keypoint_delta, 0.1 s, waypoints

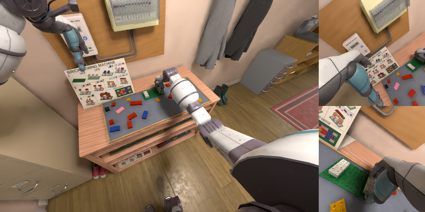R 5 683 740, -1 100 1, -42 -1 91, 57, tips 21 19 153, 34 97 155, 10 97 154. L -324 248 458, 0 100 0, 33 0 -94, 119, tips 22 14 152, 30 -130 154, 6 -130 154. Camera 1498, 0 78 62, 100 0 0

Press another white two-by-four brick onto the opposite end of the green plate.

R499526500496499512507500486t503538491i498482497m499481495 L500507497499500501499500501
